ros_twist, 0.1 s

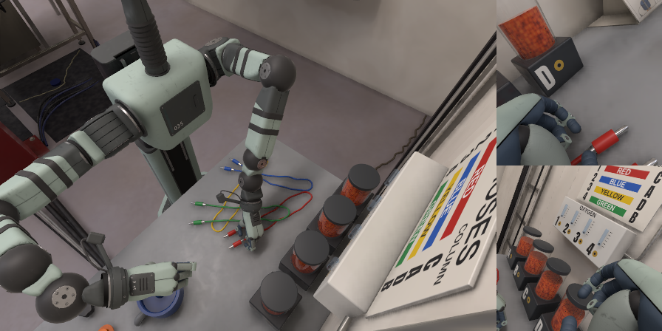R 469 -303 285, -2 52 -85, 76 57 33, 14, tips 14 21 90, 15 58 91, 6 37 62, -9 34 56. L 459 -128 16, -15 -39 -91, -94 33 1, 14, tips 14 -21 90, 15 -58 91, 6 -37 62, -8 -34 56. Base. Camera 675 -316 861, -38 40 -83, 75 66 -3

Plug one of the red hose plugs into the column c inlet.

right_twist: {linear: {x: 0.000, y: 0.000, z: 0.000}, angular: {x: 0.00, y: 0.00, z: 0.00}}
right_gripper: {position: 0.014}
right_thumb: {thumb_x: 0.000, thumb_y: 0.000, thumb_z: 0.000}
right_index: {index_x: 0.000, index_y: 0.000, index_z: 0.000}
right_middle: {middle_x: 0.000, middle_y: 0.000, middle_z: 0.000}
right_ring: {ring_x: 0.000, ring_y: 0.000, ring_z: 0.000}
left_twist: {linear: {x: 0.002, y: -0.039, z: -0.047}, angular: {x: 0.00, y: 0.00, z: 0.00}}
left_gripper: {position: 0.014}
left_thumb: {thumb_x: 0.000, thumb_y: 0.000, thumb_z: 0.000}
left_index: {index_x: 0.000, index_y: 0.000, index_z: 0.000}
left_middle: {middle_x: 0.000, middle_y: 0.000, middle_z: 0.000}
left_ring: {ring_x: 0.000, ring_y: 0.000, ring_z: 0.000}
cmd_vel: {linear: {x: 0.000, y: 0.000}, angular: {z: 0.00}}
